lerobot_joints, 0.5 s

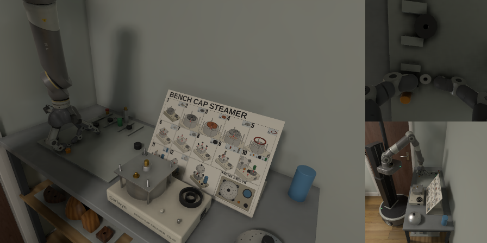R joints -39 48 15 116 -41 23 47, 338 368 812, 0 0 -100, 87 50 0, 24, tips 0 -25 157, 30 125 157, 0 22 159, -30 125 157. Torso joints 833. Base. Camera 282 -511 1342, 51 73 -45, 84 -54 7
{"j1.pos": -39.2, "j2.pos": 48.4, "j3.pos": 15.4, "j4.pos": 116.2, "j5.pos": -41.1, "j6.pos": 23.1, "j7.pos": 47.3, "grip.pos": 16, "thumb_x.pos": 0.0, "thumb_y.pos": -25.0, "thumb_z.pos": 157.5, "index_x.pos": 30.3, "index_y.pos": 124.8, "index_z.pos": 156.7, "middle_x.pos": 0.0, "middle_y.pos": 22.3, "middle_z.pos": 159.5, "ring_x.pos": -30.3, "ring_y.pos": 124.7, "ring_z.pos": 156.5, "t1.pos": 833.2, "forward.pos": 0.0, "left.pos": 0.0, "turn_left.pos": 0.0}

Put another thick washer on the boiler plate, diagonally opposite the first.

{"j1.pos": -39.3, "j2.pos": 48.5, "j3.pos": 15.3, "j4.pos": 116.1, "j5.pos": -41.1, "j6.pos": 22.9, "j7.pos": 47.5, "grip.pos": 8, "thumb_x.pos": 0.0, "thumb_y.pos": -20.0, "thumb_z.pos": 158.0, "index_x.pos": 30.3, "index_y.pos": 124.8, "index_z.pos": 156.6, "middle_x.pos": 0.0, "middle_y.pos": 15.8, "middle_z.pos": 160.0, "ring_x.pos": -30.3, "ring_y.pos": 124.3, "ring_z.pos": 156.9, "t1.pos": 833.0, "forward.pos": 0.1, "left.pos": 0.0, "turn_left.pos": 0.0}
